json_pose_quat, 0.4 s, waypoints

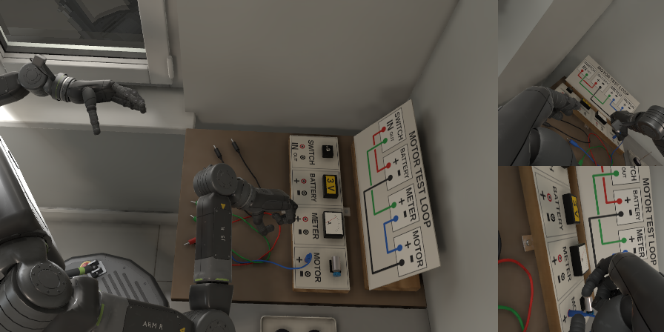R 510 -223 82, 3 -58 -81, 100 -5 7, 12, tips 17 28 106, 17 67 108, 7 43 73, -10 42 63, -22 40 57. L 310 166 190, 7 -99 -15, -100 -7 -6, 96, tips 15 12 123, 21 -106 124, 4 -106 125, -13 -107 122, -28 -104 102. Base. Camera 132 -564 1202, 31 40 -86, 84 -54 6
{"right": {"position": [0.510, -0.223, 0.082], "rotation": [0.235, 0.697, 0.649, -0.196], "gripper": 0.012, "thumb": [0.017, 0.028, 0.106], "index": [0.017, 0.067, 0.108], "middle": [0.007, 0.043, 0.073], "ring": [-0.010, 0.042, 0.063], "little": [-0.022, 0.040, 0.057]}, "left": {"position": [0.310, 0.166, 0.190], "rotation": [0.429, 0.539, -0.532, 0.492], "gripper": 0.096, "thumb": [0.015, 0.012, 0.123], "index": [0.021, -0.106, 0.124], "middle": [0.004, -0.106, 0.125], "ring": [-0.013, -0.107, 0.122], "little": [-0.028, -0.104, 0.102]}, "base": [0.000, 0.000, 0.000]}

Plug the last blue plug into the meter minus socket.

{"right": {"position": [0.469, -0.138, 0.082], "rotation": [0.059, 0.782, 0.619, -0.041], "middle": [0.007, 0.044, 0.074], "ring": [-0.010, 0.041, 0.065], "little": [-0.021, 0.040, 0.059]}, "left": {"rotation": [0.428, 0.539, -0.537, 0.487]}, "base": [0.000, 0.000, 0.001]}
